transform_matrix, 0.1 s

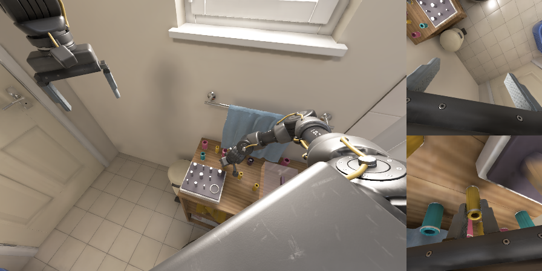R 473 -385 50, 34 -3 -94, 11 99 0, 22. L 557 64 625, 0 0 -100, 0 100 0, 110. Base. Camera 119 -37 866, 58 -31 -76, -47 -88 0
right matrix: -0.934 0.106 0.340 0.473 0.101 0.994 -0.033 -0.385 -0.341 0.004 -0.940 0.050; gripper: 0.022
left matrix: -1.000 0.000 -0.001 0.557 0.000 1.000 0.000 0.064 0.001 0.000 -1.000 0.625; gripper: 0.110
base: 0.000 0.000 0.000

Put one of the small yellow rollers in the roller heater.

right matrix: -0.934 0.106 0.341 0.476 0.101 0.994 -0.033 -0.376 -0.342 0.004 -0.940 0.075; gripper: 0.000
left matrix: -1.000 0.000 -0.001 0.556 0.000 1.000 0.000 0.064 0.001 0.000 -1.000 0.625
